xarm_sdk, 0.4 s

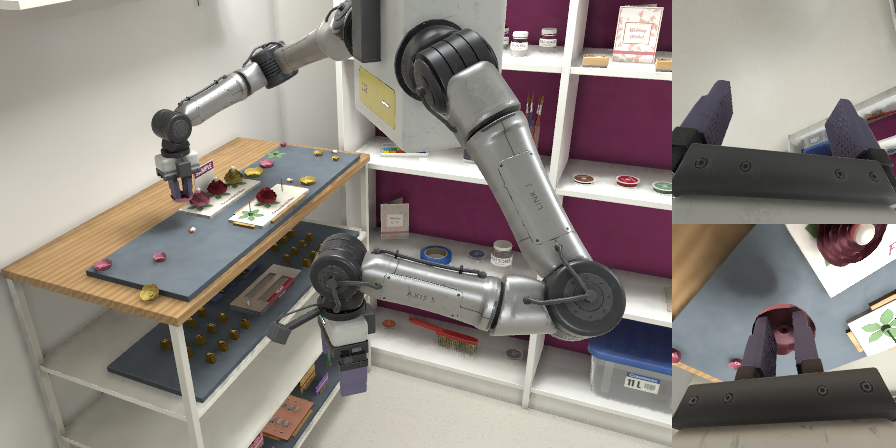R 467 -419 106, 1 0 -100, -94 -35 0, 20. L 267 363 112, 0 0 -100, 0 -100 0, 94. Base. Camera 462 1119 742, -22 -87 -45, -96 27 -4
right.set_servo_cartesian([466.7, -419.3, 105.7, -179.8, -0.3, -69.3])
right.set_gripper_position(181)
left.set_servo_cartesian([266.9, 363.2, 112.2, 180.0, 0.0, 0.0])
left.set_gripper_position(850)
base.move(0.0, 0.0, 0.0)

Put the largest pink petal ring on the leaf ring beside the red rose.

right.set_servo_cartesian([371.5, -404.7, 137.7, -180.1, 0.0, -71.0])
right.set_gripper_position(207)
left.set_servo_cartesian([266.5, 363.0, 112.0, 180.0, 0.0, 0.0])
